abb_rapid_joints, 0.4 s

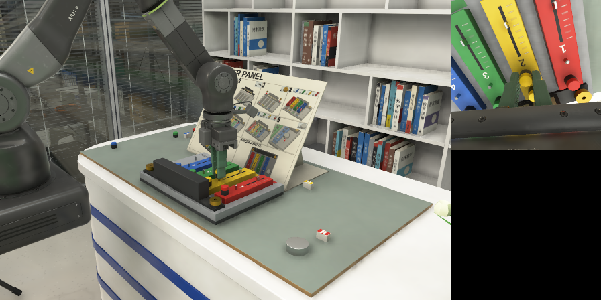R joints 17 47 98 0 35 -1, 469 -191 80, 0 0 -100, -26 -97 0, 17. Torso joints 449. Base. Camera -120 -880 465, 62 70 -34, 75 -67 -1
MoveAbsJ [16.6,46.6,98.1,-0.3,35.3,-1.2], vmax, fine, tool0;
g_MoveTo 17.5;
Set_torso [449.1];
Set_base [0.0,0.0,0.0];

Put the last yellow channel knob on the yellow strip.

MoveAbsJ [16.6,48.0,98.2,-0.2,33.7,-1.3], vmax, fine, tool0;
g_MoveTo 0.0;
